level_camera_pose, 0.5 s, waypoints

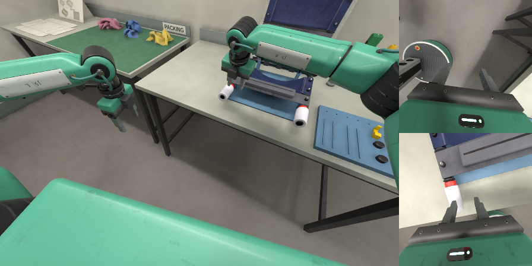R 150 363 553, 12 96 25, 83 4 -56, 42. L -256 399 381, 0 100 0, 27 0 96, 72. Base. Head 15 51. Camera 1292, 0 78 63, 100 0 0
R538591388512596525583504444042 L436600345500600500527500596072 B500500500 E500500

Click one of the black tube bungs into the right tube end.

R579591364492599510561512422042
